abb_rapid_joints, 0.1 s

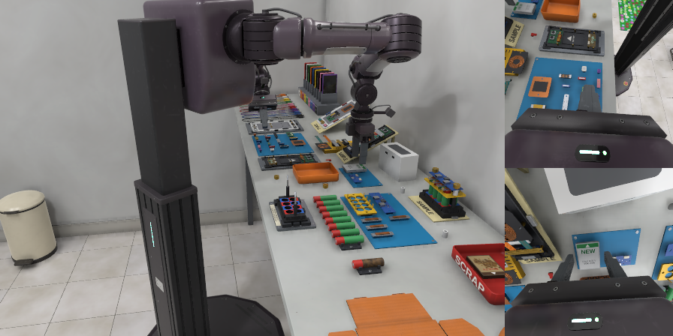R joints 90 45 -111 98 -69 -3 -4, 469 -220 903, -1 0 -100, -56 -83 1, 58. L joints 101 46 -136 90 -42 50 -165, 424 188 933, -38 -57 -73, -83 56 0, 0. Torso joints 801. Base. Camera -562 -950 1391, 58 72 -39, 77 -64 -3
T_ROB_R: MoveAbsJ [89.7,44.9,-111.3,97.9,-69.0,-3.1,-3.6], vmax, fine, tool0;
T_ROB_R: g_MoveTo 58.0;
T_ROB_L: MoveAbsJ [101.3,45.9,-135.7,89.7,-42.2,50.1,-165.4], vmax, fine, tool0;
T_ROB_L: g_MoveTo 0.0;
Set_torso [801.2];
Set_base [0.0,0.0,0.0];

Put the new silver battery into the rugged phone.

T_ROB_R: MoveAbsJ [89.4,44.7,-111.3,97.5,-68.7,-3.1,-3.9], vmax, fine, tool0;
T_ROB_L: MoveAbsJ [101.3,45.9,-135.7,89.8,-42.2,50.1,-165.3], vmax, fine, tool0;
Set_base [-0.2,-0.2,0.0];
